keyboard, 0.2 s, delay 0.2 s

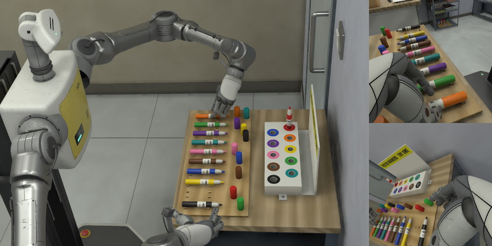R -84 1092 983, -18 32 93, 94 34 6, 104, tips 9 -10 133, 25 112 135, 6 113 135, -11 113 131. L -14 1230 1580, -45 89 5, 12 0 99, 12, tips 15 -31 134, 17 -72 135, 7 -47 80, -10 -43 71. Base. Camera 1269, -6 63 78, 100 10 0

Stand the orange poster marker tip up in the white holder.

L> f1 x9 thumb 0 -3 0 index 0 2 0
